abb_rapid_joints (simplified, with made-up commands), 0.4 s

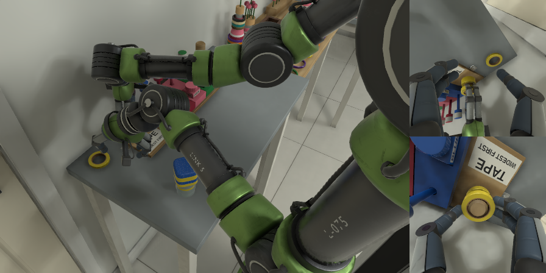R joints -24 37 49 -40 -83 -92, 660 -39 68, 0 0 -100, -49 87 0, 50, tips 0 -34 145, 12 34 147, -12 33 147. L joints -23 0 104 -39 -66 -108, 564 92 107, 35 -13 -93, 75 64 19, 68, tips 0 43 145, 12 -42 147, -12 -42 147. Torso joints 748. Base. Camera 144 424 689, 34 -60 -72, -85 -52 3
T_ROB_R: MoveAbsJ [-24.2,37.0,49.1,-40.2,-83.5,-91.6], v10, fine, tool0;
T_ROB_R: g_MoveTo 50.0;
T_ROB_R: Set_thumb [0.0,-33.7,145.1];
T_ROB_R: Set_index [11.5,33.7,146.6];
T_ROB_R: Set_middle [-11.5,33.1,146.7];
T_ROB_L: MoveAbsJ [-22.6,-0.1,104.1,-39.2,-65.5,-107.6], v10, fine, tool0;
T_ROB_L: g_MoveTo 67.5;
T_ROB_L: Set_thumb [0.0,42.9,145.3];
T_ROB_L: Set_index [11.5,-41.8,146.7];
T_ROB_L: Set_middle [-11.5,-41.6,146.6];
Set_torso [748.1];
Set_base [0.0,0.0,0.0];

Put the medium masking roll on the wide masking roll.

T_ROB_R: MoveAbsJ [-24.2,37.7,45.2,-40.5,-81.0,-89.4], v40, fine, tool0;
T_ROB_R: g_MoveTo 35.1;
T_ROB_R: Set_thumb [0.0,-22.9,143.2];
T_ROB_R: Set_index [11.5,24.3,144.8];
T_ROB_R: Set_middle [-11.5,23.7,145.4];
T_ROB_L: g_MoveTo 67.4;
T_ROB_L: Set_thumb [0.0,42.5,145.3];
T_ROB_L: Set_index [11.5,-42.5,146.7];
T_ROB_L: Set_middle [-11.5,-41.5,146.6];
Set_base [0.0,0.1,0.0];
